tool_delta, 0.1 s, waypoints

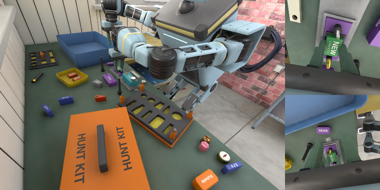R -167 274 865, 0 100 0, 84 0 55, 38. L -118 381 739, -11 98 15, -83 0 -56, 28. Base. Camera 419, 4 62 78, 100 -7 0

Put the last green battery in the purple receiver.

R500500500500500500493 L500500500500500500517 B500500500
